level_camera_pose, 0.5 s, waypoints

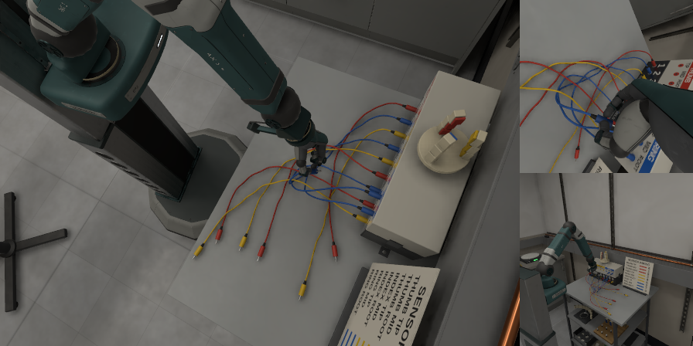R 17 799 257, 0 76 -64, 61 51 61, 2, tips 17 34 107, 19 57 109, 7 45 62. Base. Camera 945, -13 94 31, 99 13 0
R504700314500576436561551561002t500500500i500500500m500500500 B500500500

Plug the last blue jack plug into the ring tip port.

R529702314507575435540558571000t503521487i504481486m500500501
